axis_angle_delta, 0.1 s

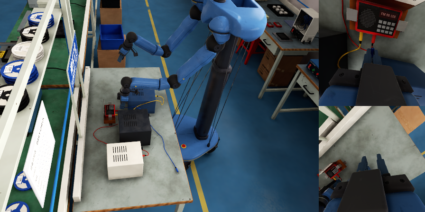R 639 -130 269, 34 -19 -92, -49 -87 0, 30. L 644 198 84, 13 0 -99, 0 -100 0, 8. Base. Camera 690 1509 1352, -17 -71 -69, -98 15 9

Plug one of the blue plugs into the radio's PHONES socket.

right position: 0.0 0.0 0.0
left position: 0.0 0.0 -0.1; rotation: 0.18 -0.14 -0.97 0.1; gripper: 0.0
base: 0.0 0.0 0.0
